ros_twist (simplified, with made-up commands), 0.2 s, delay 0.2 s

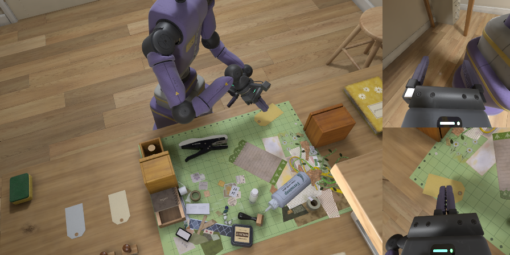R 449 -101 806, 74 -4 -67, -5 -100 0, 2. L 234 6 590, -21 -93 -30, -93 28 -22, 68. Camera 590 -787 1771, -30 43 -85, 88 47 -7

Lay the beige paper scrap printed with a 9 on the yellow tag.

right_twist: {linear: {x: 0.000, y: 0.003, z: -0.003}, angular: {x: 0.00, y: 0.00, z: 0.00}}
right_gripper: {position: 0.003}
left_twist: {linear: {x: 0.000, y: 0.000, z: 0.000}, angular: {x: 0.00, y: 0.00, z: 0.00}}
left_gripper: {position: 0.068}
